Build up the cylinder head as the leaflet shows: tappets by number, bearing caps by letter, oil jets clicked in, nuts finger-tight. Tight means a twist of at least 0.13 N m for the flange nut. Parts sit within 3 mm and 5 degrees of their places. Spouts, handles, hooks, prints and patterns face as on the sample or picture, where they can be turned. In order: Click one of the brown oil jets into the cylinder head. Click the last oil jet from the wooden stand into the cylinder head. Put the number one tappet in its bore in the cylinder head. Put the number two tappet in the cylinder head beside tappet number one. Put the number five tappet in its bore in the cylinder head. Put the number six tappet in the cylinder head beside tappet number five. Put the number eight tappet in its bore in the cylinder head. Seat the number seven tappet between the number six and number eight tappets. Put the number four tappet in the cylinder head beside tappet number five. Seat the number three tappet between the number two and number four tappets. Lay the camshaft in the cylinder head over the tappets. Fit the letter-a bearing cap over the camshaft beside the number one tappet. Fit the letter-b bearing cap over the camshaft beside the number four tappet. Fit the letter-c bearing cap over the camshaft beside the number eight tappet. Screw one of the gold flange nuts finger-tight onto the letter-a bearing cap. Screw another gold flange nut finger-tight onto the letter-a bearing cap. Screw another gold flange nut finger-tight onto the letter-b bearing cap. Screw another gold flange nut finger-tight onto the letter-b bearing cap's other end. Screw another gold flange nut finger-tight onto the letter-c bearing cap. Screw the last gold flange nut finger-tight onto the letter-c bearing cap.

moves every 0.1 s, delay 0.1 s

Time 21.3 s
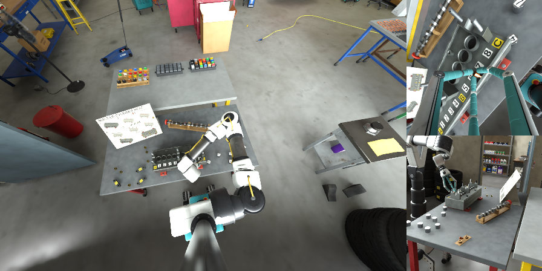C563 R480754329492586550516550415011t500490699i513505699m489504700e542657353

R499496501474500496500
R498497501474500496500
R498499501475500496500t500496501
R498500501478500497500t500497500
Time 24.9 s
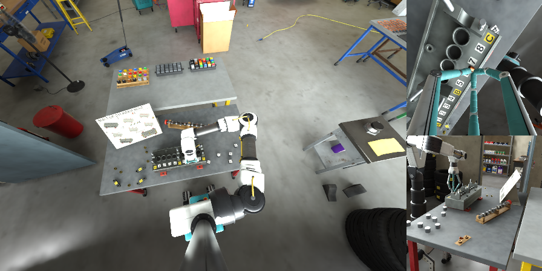C563 R480750326500600500518500402003t500486697i506501699m497499698e563658351

R495462521t500497502i499502501m501502501e506476499
R493465534t500499502i497501501e506479498
R490474549t500501502
R488486559m502501500
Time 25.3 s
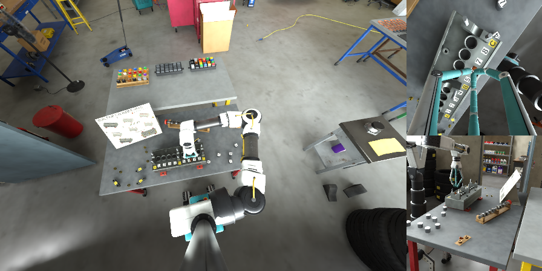C563 R479738334500600500518500402004t500486699i506502700m496500700e564650351

R489502555t500504500
R493506536501500499500t500505500
Rt500505500
R498500503t500505500
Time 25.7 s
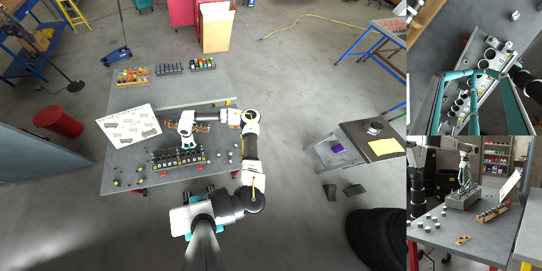C563 R476739350500600499518499402000t500491700i505502700m495501700e563651351

Rt500506500
Rt500505498i493496497m507497497
Ri492496497m508496497
R500497497t500500498i496498497m504498497
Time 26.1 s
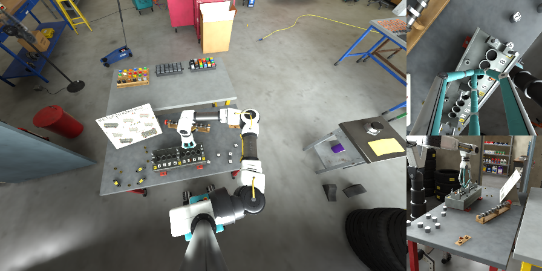C563 R475739351501600500518500402000t500494700i505503700m495502701e562651351

R500495493501501500500t500492500i505503499m494504499
R500496483503502500500t500487500i512507499m488508499
R501500471505504500500t500488500i512507500m487508500
R501507457508507501500t500493500
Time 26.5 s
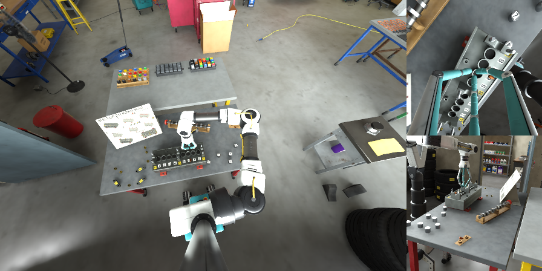C563 R476738348500600502516502401017t500483699i512507699m488507699e562650351

R502514448509508501500
R502518449509508502500
R502520456508507501500
R501517470505505501500
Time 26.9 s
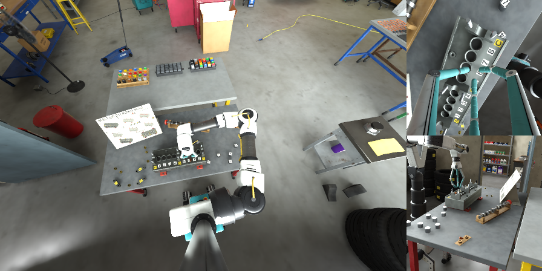C563 R476742334499599512508512401029t500479699i518510699m482510699e559650352

R501513483503503500500
R500507493
R500503497
hold
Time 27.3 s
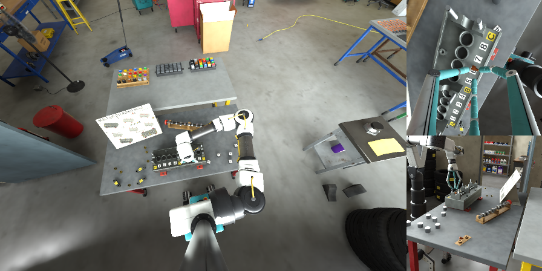C563 R477747328499599516504516401029t500479699i518510699m482510699e555652352

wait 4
Rt500502501i502501500m499501500
hold
Rt500503501
Rt500504500
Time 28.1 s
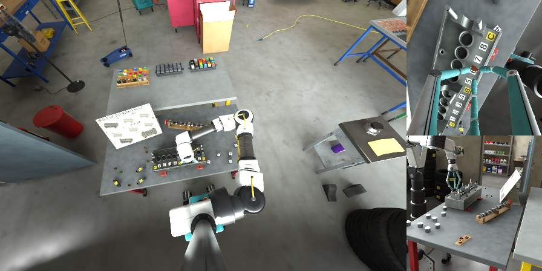C563 R477747328500599516504516401029t500481700i519511699m481511700e555653352

Rt500505500
Rt500505499
Rt500505499
Rt500505499
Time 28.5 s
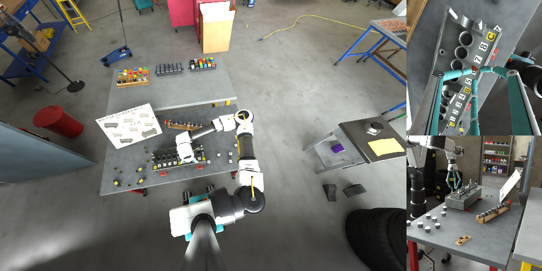C563 R477747328500599516504516401026t500487700i519511699m481511700e555653352

Rt500504500
hold
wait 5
R498500499
hold
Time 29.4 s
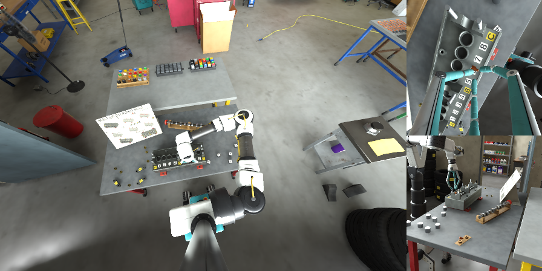C563 R477747328500599516504516401023t500491700i519511699m481511700e555653352

hold
R499499498
hold
hold
R499501502500498500500
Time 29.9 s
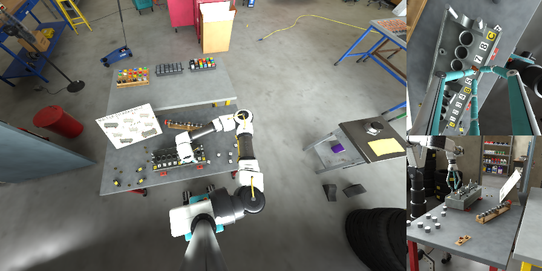C563 R477747328500599516504516401023t500491700i519511699m481511700e555653352

R499505505500496500500
R499511509500494500500
R498516510500493500500e507505500
R498519508
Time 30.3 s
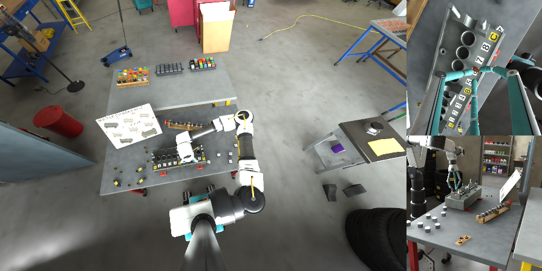C563 R477749330499599515508515402023t500491700i519511699m481511700e556654352

R498519506501497500500
R498515503
R499510501
hold
